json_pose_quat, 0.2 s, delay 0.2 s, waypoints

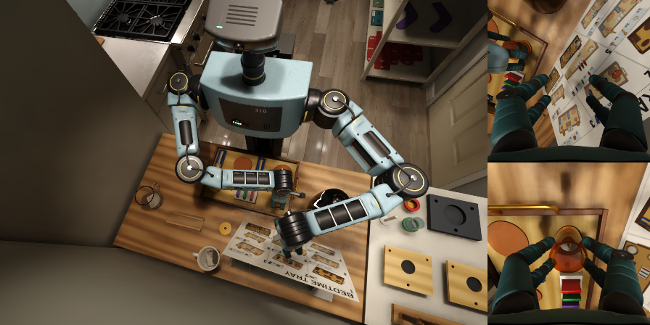R 276 143 82, 0 0 -100, 100 -2 0, 36, tips 19 -27 131, 19 26 131, -19 27 131, -19 -28 131. L 443 189 246, 0 0 -100, 88 48 0, 58, tips 18 37 131, 19 -37 131, -19 -36 131, -19 36 131. Base. Camera 522 135 1035, -36 -17 -92, -24 97 -9
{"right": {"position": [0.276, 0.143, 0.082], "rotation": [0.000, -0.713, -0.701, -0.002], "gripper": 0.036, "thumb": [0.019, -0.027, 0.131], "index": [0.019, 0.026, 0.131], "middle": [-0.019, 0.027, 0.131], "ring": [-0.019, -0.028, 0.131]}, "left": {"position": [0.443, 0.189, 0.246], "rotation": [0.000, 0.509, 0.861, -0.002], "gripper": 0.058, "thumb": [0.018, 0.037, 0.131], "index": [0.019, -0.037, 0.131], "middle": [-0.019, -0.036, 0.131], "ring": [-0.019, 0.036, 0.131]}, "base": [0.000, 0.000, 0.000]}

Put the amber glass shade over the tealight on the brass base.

{"right": {"position": [0.276, 0.143, 0.084], "rotation": [0.000, -0.713, -0.701, 0.002], "gripper": 0.042, "thumb": [0.019, -0.031, 0.131], "index": [0.019, 0.030, 0.131], "middle": [-0.019, 0.031, 0.131], "ring": [-0.019, -0.032, 0.131]}, "left": {"rotation": [-0.003, 0.508, 0.862, 0.001], "gripper": 0.057, "thumb": [0.018, 0.036, 0.131], "middle": [-0.019, -0.037, 0.131]}, "base": [0.000, 0.000, 0.001]}
